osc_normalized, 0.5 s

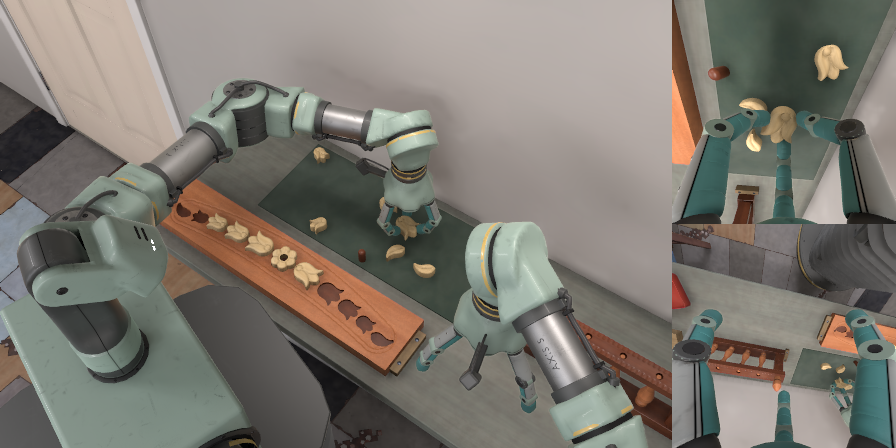R 413 -183 251, 0 0 -100, 0 100 0, 142, tips 0 -82 147, 71 41 147, -71 41 147. L 558 157 60, 1 0 -100, 57 82 0, 34, tips 0 24 146, 22 -13 146, -21 -12 146. Base. Camera 67 -439 1134, 29 51 -81, 82 -57 -7

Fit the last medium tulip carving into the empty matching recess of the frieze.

[-0.002, 0.002, 0.001, 0.000, 0.000, 0.000, -1.00, 0.000, 0.000, 0.000, 0.000, 0.000, 0.000, 0.000, 0.000, 0.000, -0.691, -0.055, 0.066, -0.005, 0.004, 0.107, 0.73, 0.000, 0.000, 0.000, 0.000, 0.000, 0.000, 0.000, 0.000, 0.000, 0.000, 0.000, 0.000]
